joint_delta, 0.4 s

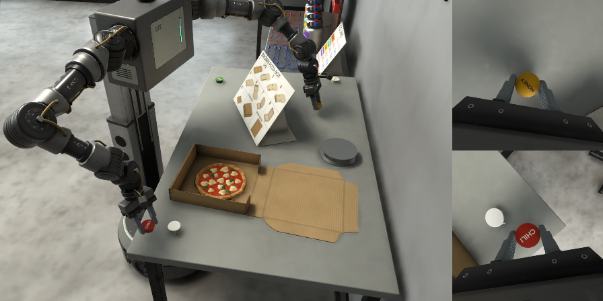R joints 63 84 -118 121 -21 -39 -61, 319 -499 57, 33 -9 -94, -25 -97 0, 46. L joints 79 47 -119 66 -34 -1 -66, 629 492 58, 35 0 -94, 1 -100 0, 46. Torso joints 846. Base. Camera 909 -1116 1022, -34 70 -62, 90 43 0

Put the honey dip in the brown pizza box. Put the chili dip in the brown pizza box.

R589444576564249481692496 L635517505637365462595496 B500500500
